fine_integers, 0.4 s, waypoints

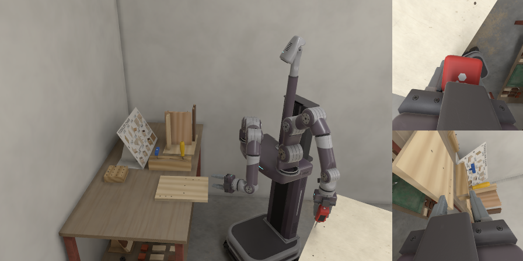R 411 -7 845, 57 -81 -15, -4 -21 98, 50. L 90 481 874, 0 0 -100, 77 -64 0, 46. Base. Camera 1125 1264 1908, -38 -81 -45, -90 43 0
41084,-665,84542,17102,3981,5663,5043,8973,48118,87363,28412,13381,41,4576,0,0,0

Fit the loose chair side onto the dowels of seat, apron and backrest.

42796,4255,78572,15206,5544,5732,5043,8981,48116,87439,28410,13382,54,3580,2,-3,0
